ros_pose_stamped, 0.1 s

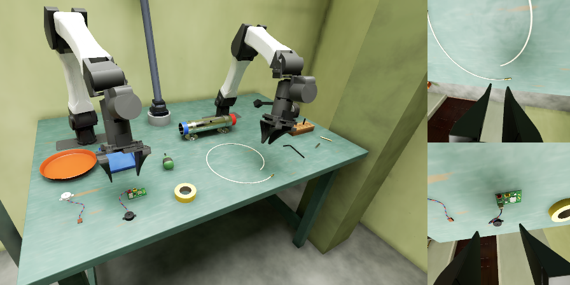R 412 -229 790, 44 -2 -90, -1 100 -2, 64. L 449 226 814, 23 -24 -94, 30 94 -17, 24. Camera 922 -287 1199, -72 46 -52, 49 87 9
right_pose: {position: {x: 0.4124, y: -0.2290, z: 0.7896}, orientation: {x: -0.009, y: 0.974, z: -0.011, w: 0.224}}
right_gripper: {position: 0.0640}
left_pose: {position: {x: 0.4495, y: 0.2264, z: 0.8142}, orientation: {x: 0.138, y: 0.976, z: -0.106, w: 0.133}}
left_gripper: {position: 0.0237}

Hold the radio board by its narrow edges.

right_pose: {position: {x: 0.4040, y: -0.2124, z: 0.7794}, orientation: {x: -0.008, y: 0.963, z: -0.004, w: 0.269}}
left_pose: {position: {x: 0.4580, y: 0.2017, z: 0.8148}, orientation: {x: 0.183, y: 0.961, z: -0.128, w: 0.165}}
left_gripper: {position: 0.0238}
